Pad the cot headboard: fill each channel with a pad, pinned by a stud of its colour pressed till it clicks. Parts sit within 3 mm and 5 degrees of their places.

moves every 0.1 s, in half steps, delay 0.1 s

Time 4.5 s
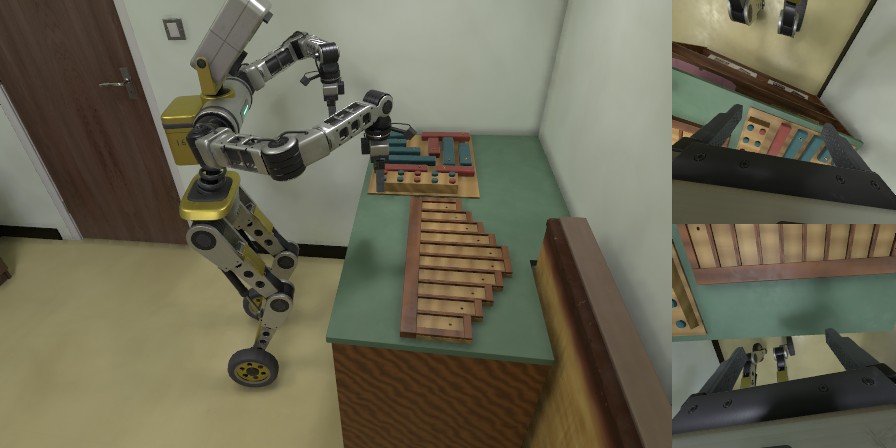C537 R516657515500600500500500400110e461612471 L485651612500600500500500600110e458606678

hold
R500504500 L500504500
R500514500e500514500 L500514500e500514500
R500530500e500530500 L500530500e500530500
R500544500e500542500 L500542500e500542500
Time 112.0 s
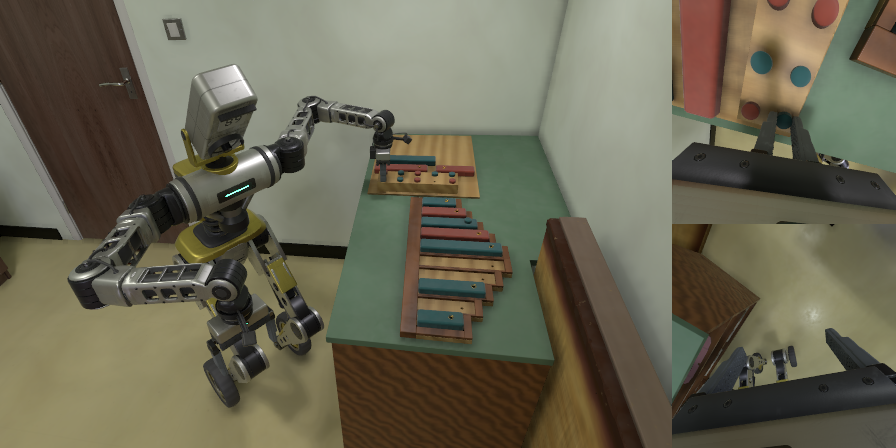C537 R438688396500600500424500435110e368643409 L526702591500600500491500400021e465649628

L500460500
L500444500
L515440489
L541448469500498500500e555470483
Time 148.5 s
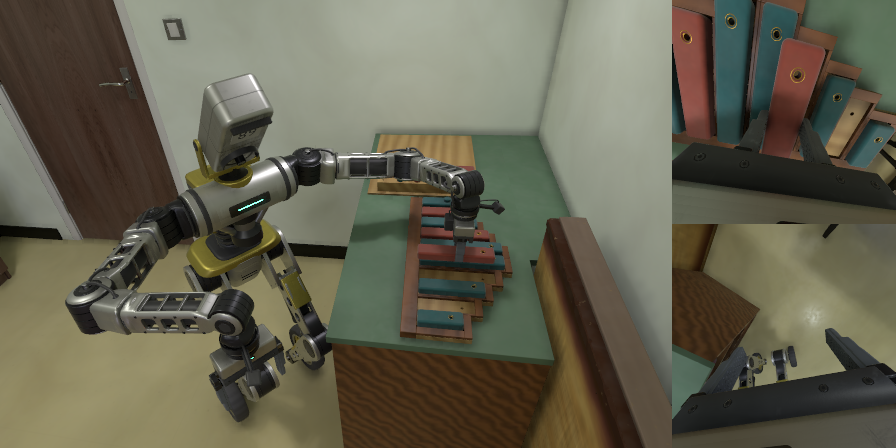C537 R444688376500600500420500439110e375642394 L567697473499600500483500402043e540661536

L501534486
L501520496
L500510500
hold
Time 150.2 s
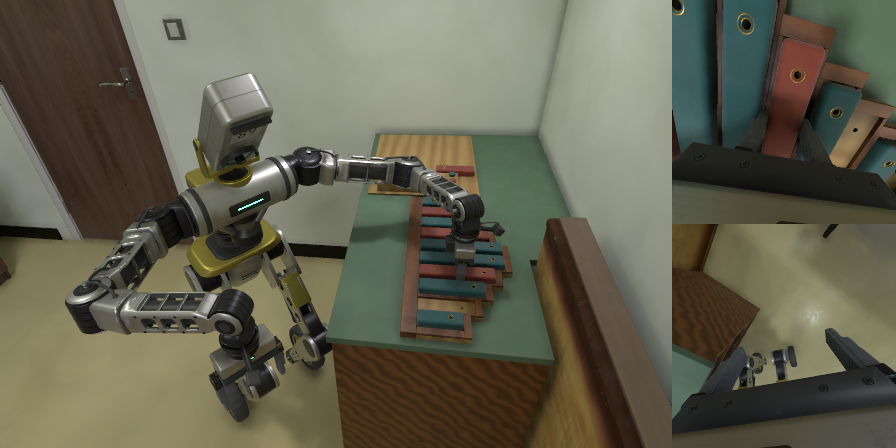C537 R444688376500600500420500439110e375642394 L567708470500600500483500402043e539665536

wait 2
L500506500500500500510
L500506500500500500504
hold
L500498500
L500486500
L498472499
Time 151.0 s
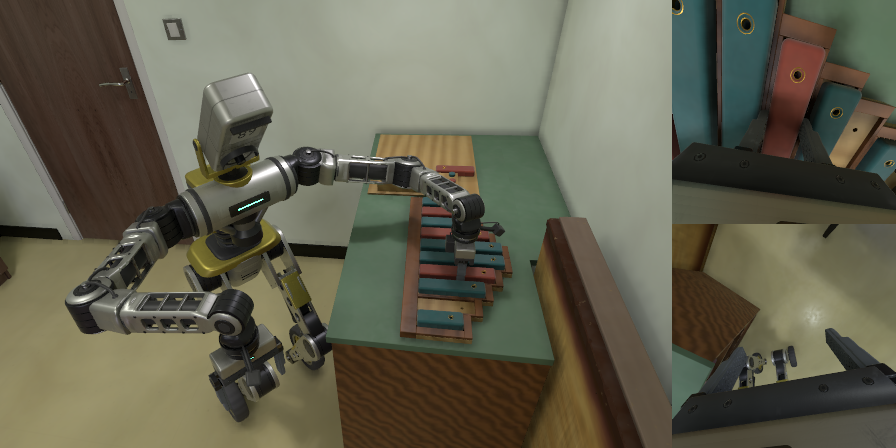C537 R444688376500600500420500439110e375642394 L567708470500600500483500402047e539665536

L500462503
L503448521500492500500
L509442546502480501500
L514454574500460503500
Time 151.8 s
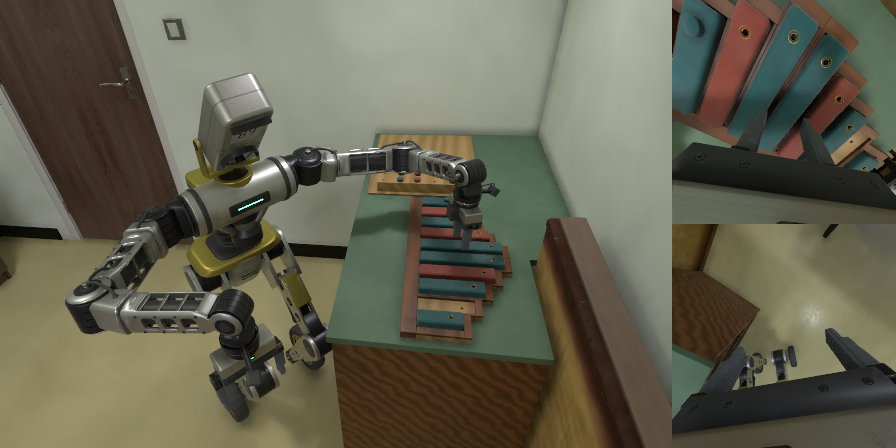C537 R444688376500600500420500439110e375642394 L571694492498600499528500404047e537659555

L518500601499432504500
L518500601497432503500
L518500601497432503500
L518500601497432503500
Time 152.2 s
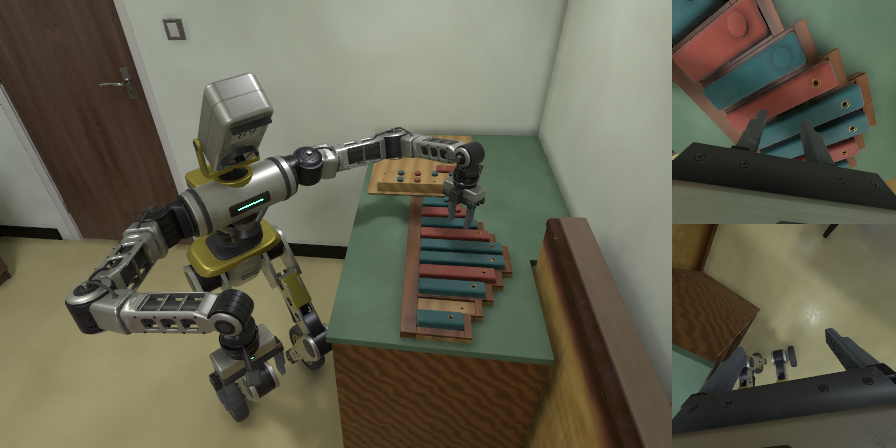C537 R444688376500600500420500439110e375642394 L575694514497600496571499430047e530654572

L521500600497432503500
L521500600496432502500
L518500601496434502500
L520500602497434500500e463484542
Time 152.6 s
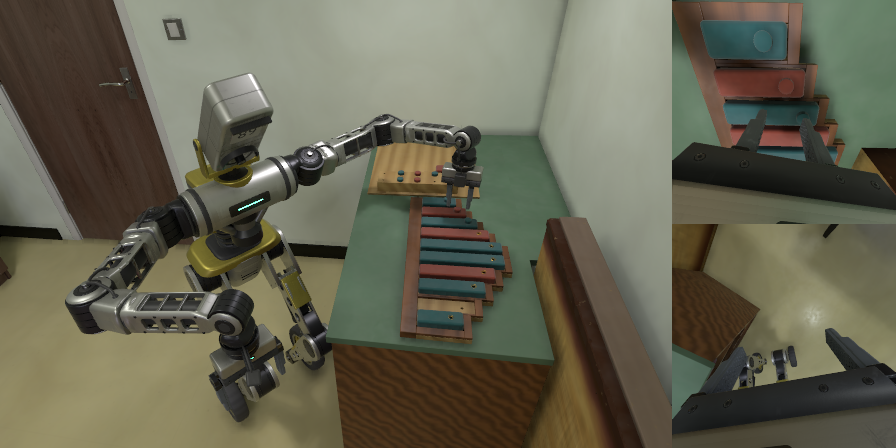C537 R444688376500600500420500439110e375642394 L579694535498600492596500473047e522648584

L521500600497432500500e462486536
L521500600497432500500e469482529
L520500602497432500500e472484524
L521500600497432497500
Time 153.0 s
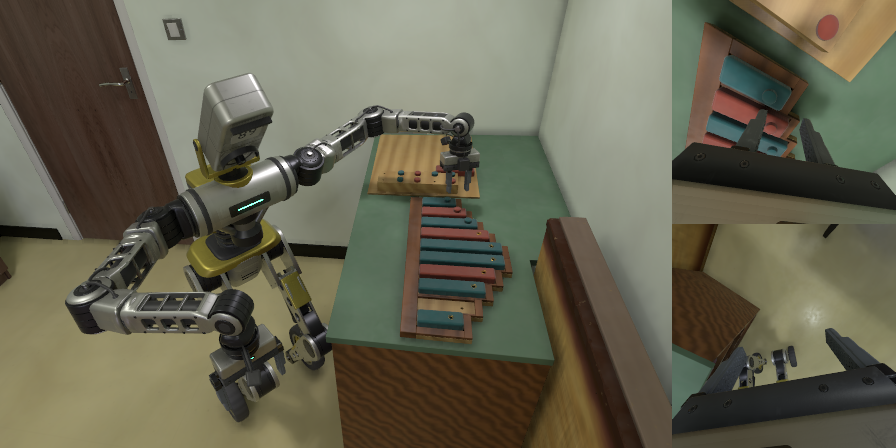C537 R444688376500600500420500439110e375643394 L583694557502599489597500523047e515645590

L522500602497432497500
L521500603497434497500
L521500603498434499500
L521500603500432497500
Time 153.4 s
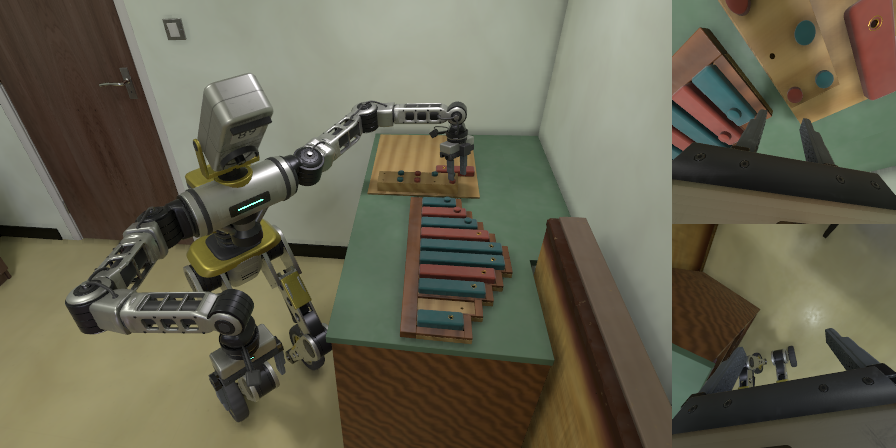C537 R444688376500600500420500439110e375643394 L588694579509599489574500567047e511643593

L521500600498432496500
L519504596498438496500e509510495
L517510589500444497500
L515520570501458498500
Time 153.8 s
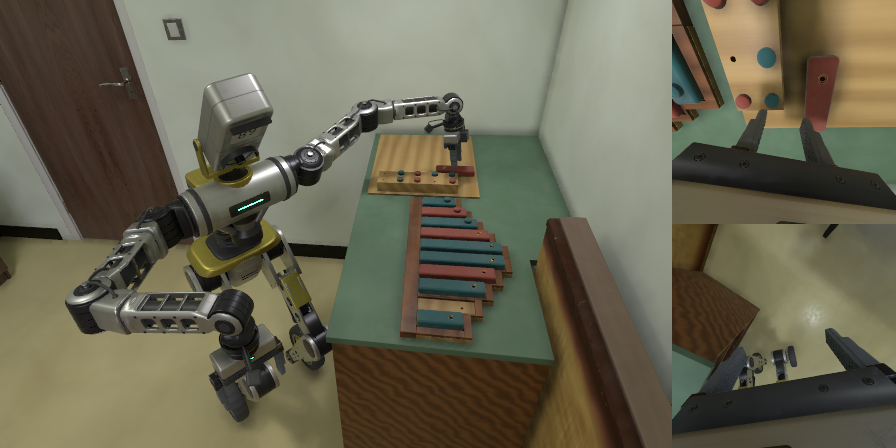C537 R444688376500600500420500439110e375643394 L592694600515599494535501594047e513644591

L509526552501474498500
L507526529501488498500
L504522514
L502514504
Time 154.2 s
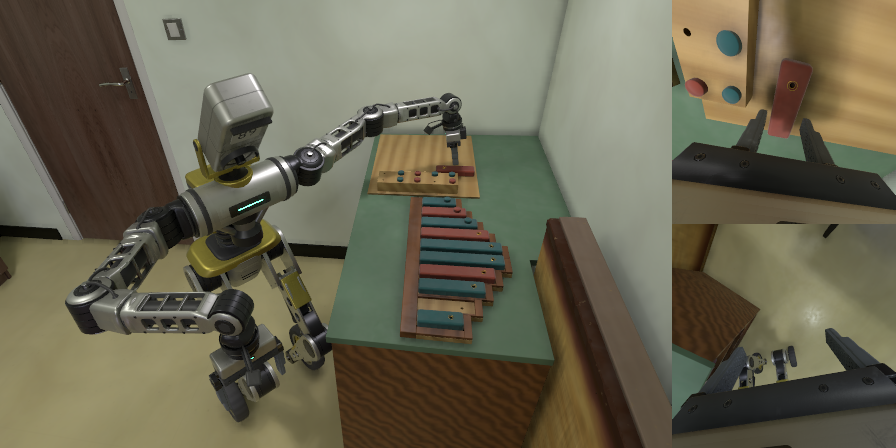C537 R444688376500600500420500439110e375643394 L594699609517598497518500598047e516647589

hold
hold
L500500500
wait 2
L501514498500502500510
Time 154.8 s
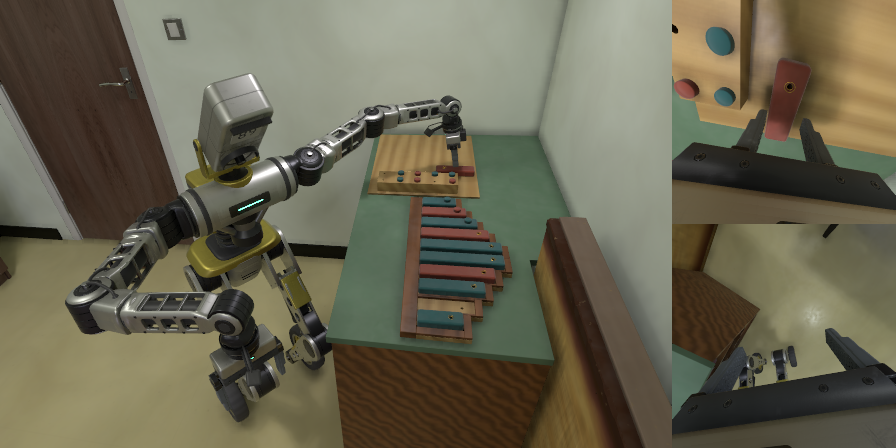C537 R444688376500600500420500439110e375643394 L594701610517598497518500598047e516647589

L501528496
L501534496
L501532498
L500526500
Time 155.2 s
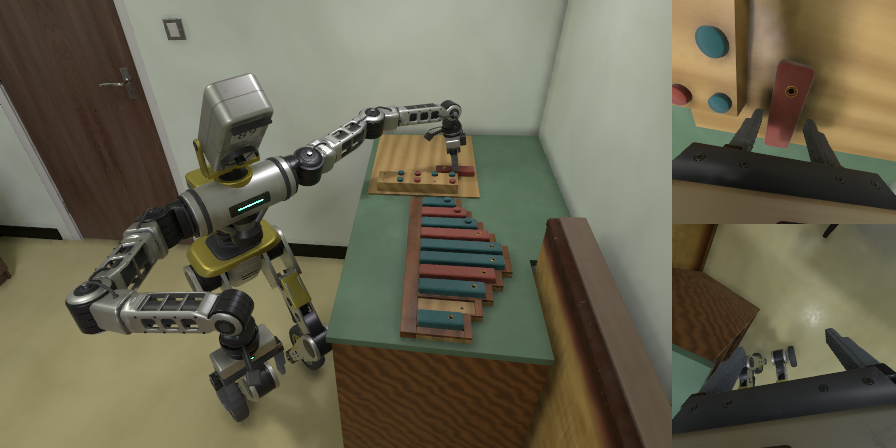C537 R444688376500600500420500439110e375643394 L594706609517598497519500598057e516648589

L500516500
L500508500
L500502500
hold
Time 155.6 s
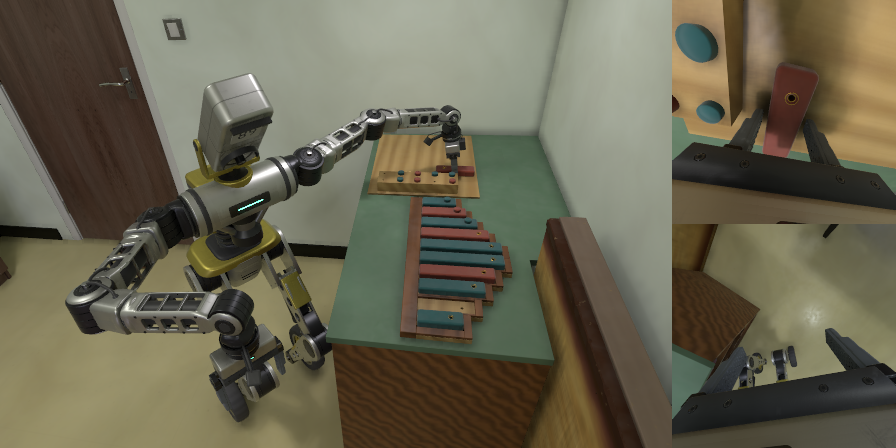C537 R444688376500600500420500439110e375643394 L594709609517598497519500598057e517649589

hold
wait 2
L500500500500500500460
L500500500500500500460
L500500500500500500460
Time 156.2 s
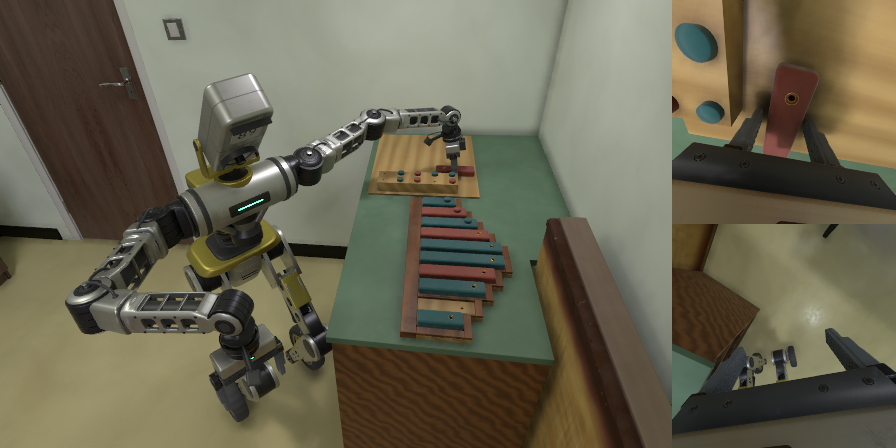C537 R444688376500600500420500439110e375643394 L594709609517598497519500598043e517649589

L500500500500500500490
L500494500500500500490
L500482500500500500490
L500468500
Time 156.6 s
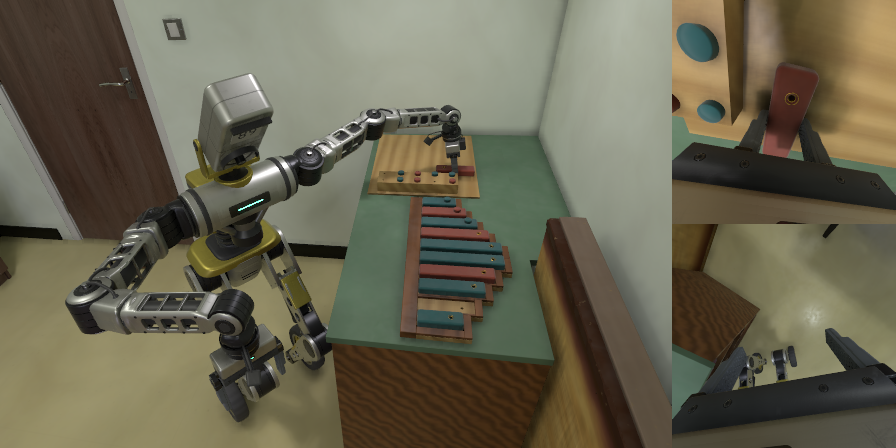C537 R444688376500600500420500439110e375643394 L594708609517598497519500598043e516648589

L500456500
L496446486500504500500
L489438460500514500500
L483446429500530500500e471482523
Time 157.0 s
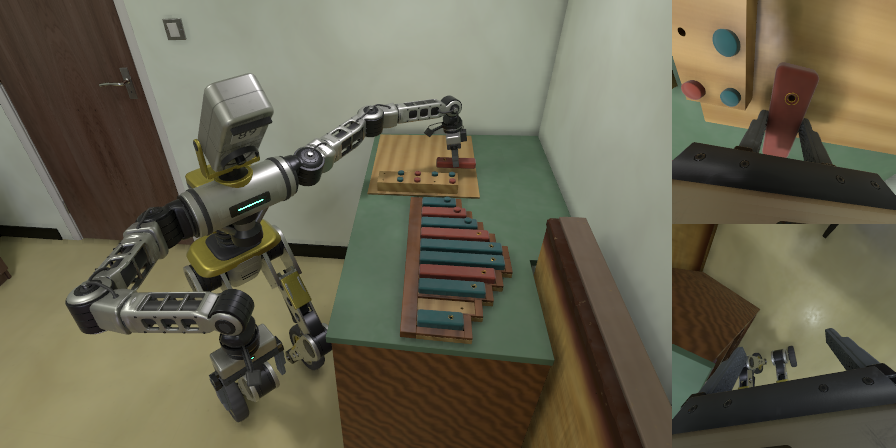C537 R444688376500600500420500439110e375643394 L593697605517598496523500597043e514644591

L478470404500548500500e471492523
L475490389499560502500
L472498383499564502500
L472500383497564500500
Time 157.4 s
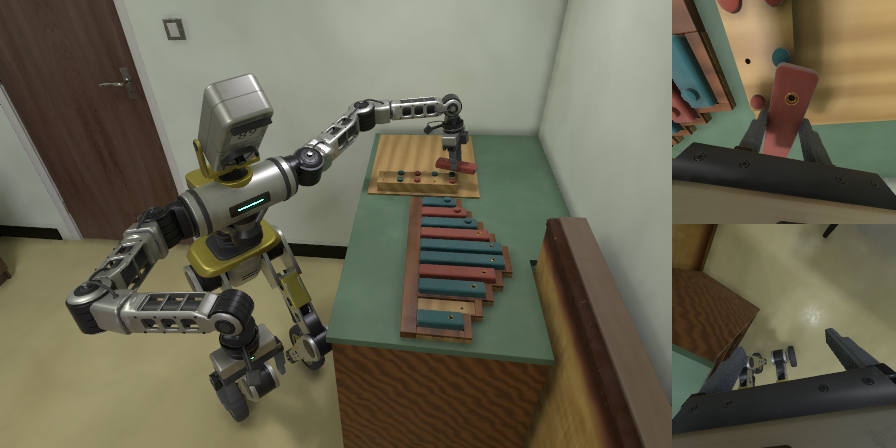C537 R444688376500600500420500439110e375643394 L588693583514599491559499581043e509643594

L472502383497564500500
L472502383499564502500
L471500385499564502500e520516488
L471500385499562502500
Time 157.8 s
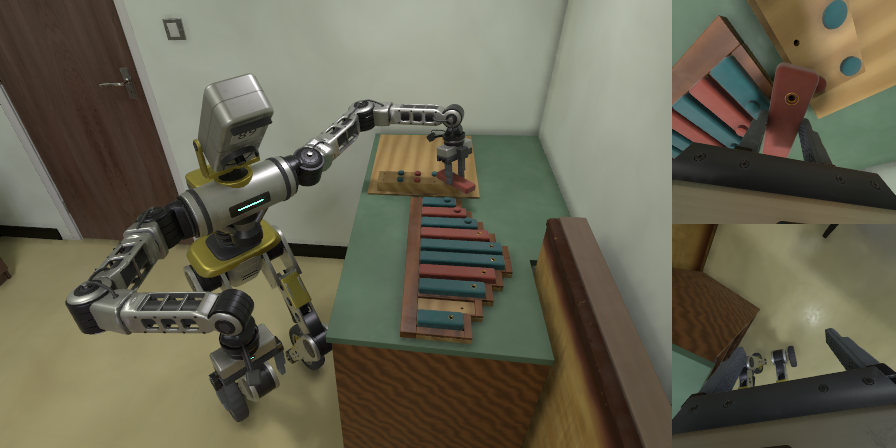C537 R444688376500600500420500439110e375642394 L582693559508599485589500545043e511644593

L472500386500562500500
L471502388500564500500
L471500388499564502500
L471500388499562502500
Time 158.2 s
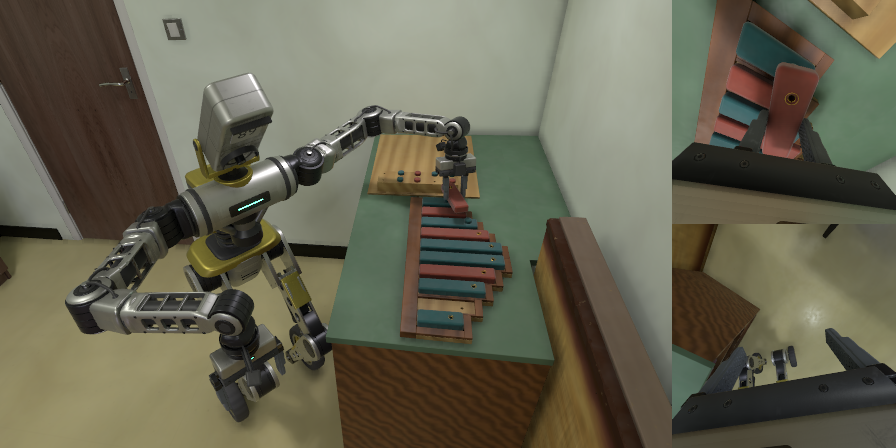C537 R444688376500600500420500439110e375642394 L576693535500599483600500500043e519647587

L471500388500562500500
L471500388498562499500
L471500388498562499500
L471500388500562500500
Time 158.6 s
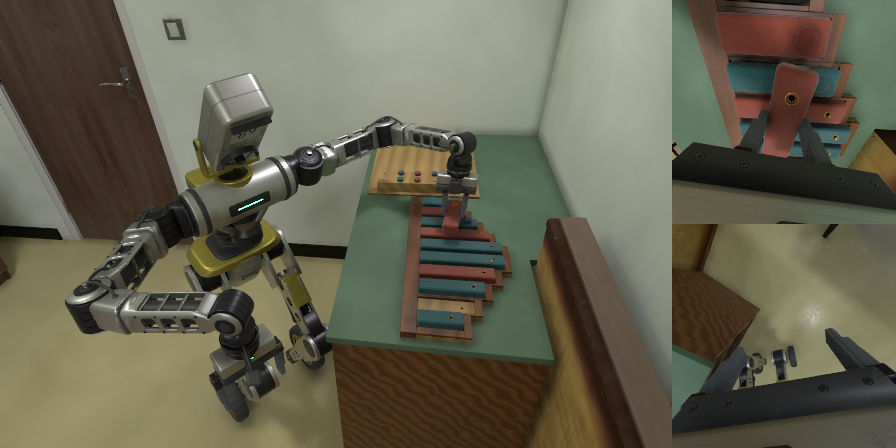C537 R444688376500600500420500439110e375642394 L570693511492599485589500455043e529653574

L473500389500562500500
L473500389499562502500
L473500389500564500500
L473500389500564500500e527510390
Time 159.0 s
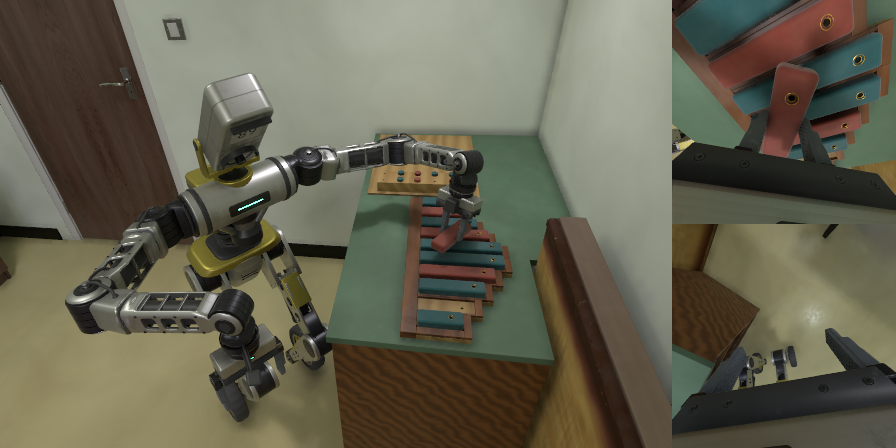C537 R444688376500600500420500439110e375642394 L564693487486598490559500419043e538659553

L473500392498562499500
L473498392498562499500e510490391
L473500389498562499500e501482389
L474504393500560500500e492472390
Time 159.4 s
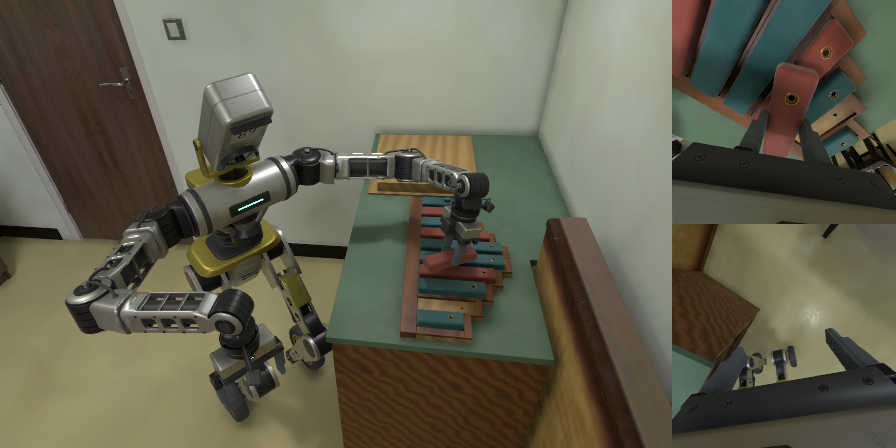C537 R444688376500600500420500439110e375642394 L558693464483598497516500401043e540658529

L477512403500556500500e484480394
L482522418498544499500e481490414
L487536440498528499500e483506436
L492540465498512499500
